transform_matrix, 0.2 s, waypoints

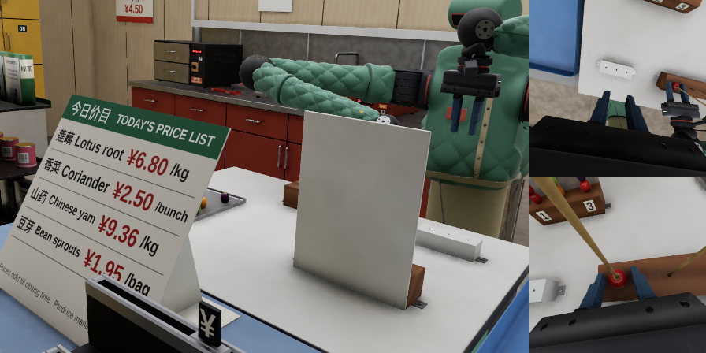R 703 -179 79, 71 -5 -71, -7 -100 0, 45. L 744 58 290, 0 0 -100, -16 -99 0, 28. Base. Camera 1923 207 476, -84 -46 -28, -49 87 5
right matrix: 0.704 -0.073 0.706 0.703 -0.052 -0.997 -0.052 -0.179 0.708 0.000 -0.706 0.079; gripper: 0.045
left matrix: 0.986 -0.164 0.001 0.744 -0.164 -0.986 0.000 0.058 0.001 0.000 -1.000 0.290; gripper: 0.028
base: 0.000 0.000 0.000

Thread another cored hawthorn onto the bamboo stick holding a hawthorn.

right matrix: 0.704 -0.074 0.706 0.682 -0.051 -0.997 -0.054 -0.179 0.709 0.002 -0.706 0.089
left matrix: 0.986 -0.164 0.001 0.744 -0.164 -0.986 -0.001 0.058 0.001 0.001 -1.000 0.290
